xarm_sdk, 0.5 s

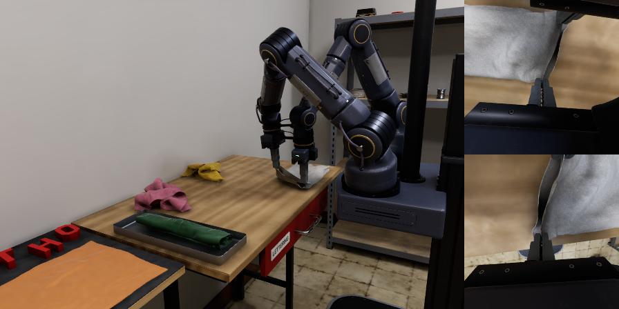R 297 50 843, 1 -13 -99, 2 -99 13, 2. L 416 24 874, -11 -3 -99, -1 100 -3, 2. Base. Camera -107 1166 1219, 52 -82 -24, -85 -53 -3
right.set_servo_cartesian([296.5, 49.8, 843.1, 172.2, -0.2, 1.3])
right.set_gripper_position(15)
left.set_servo_cartesian([415.6, 23.8, 873.7, -178.1, -6.2, -179.5])
left.set_gripper_position(15)
base.move(0.0, 0.0, 0.0)

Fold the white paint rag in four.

right.set_servo_cartesian([295.2, 55.2, 842.3, 172.3, -0.1, 1.3])
right.set_gripper_position(285)
left.set_servo_cartesian([416.7, 23.3, 874.3, -178.1, -6.0, -179.5])
left.set_gripper_position(23)
base.move(0.0, -0.1, 0.0)
